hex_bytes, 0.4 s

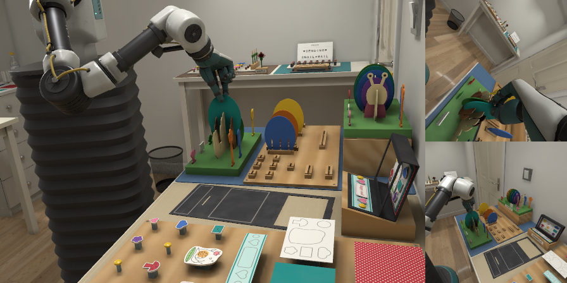R 3 222 1048, 25 97 -3, 32 -5 95, 0, tips 15 41 124, 25 53 126, 6 54 125, -10 43 56, -22 41 51. Base. Camera 383, -3 31 95, 100 9 0

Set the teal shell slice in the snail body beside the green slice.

81F7FB884800800800FFF800800800800800800800800800800800800800800800800800800
